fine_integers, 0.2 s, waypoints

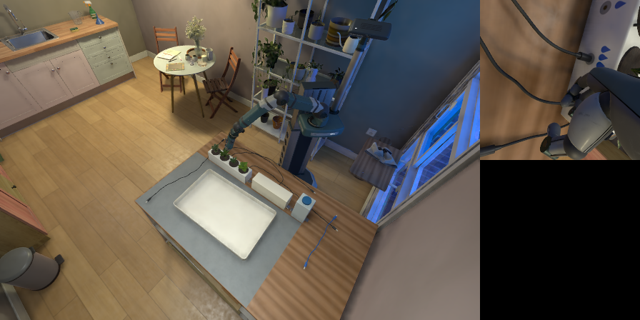R 80 -694 893, -56 -48 -68, 80 -11 -59, 18, tips 17 24 107, 17 70 107, 7 44 74. Base. Camera 1271 -690 2159, -63 6 -77, 8 100 2
7961,-69391,89257,-19233,-20357,12248,1785,1735,2382,10687,1720,6984,10733,653,4351,7373,0,0,0

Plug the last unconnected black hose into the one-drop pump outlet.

6956,-69332,89275,-21090,-18812,11500,1807,1676,2304,10709,1720,6968,10726,654,4378,7304,1,0,-2
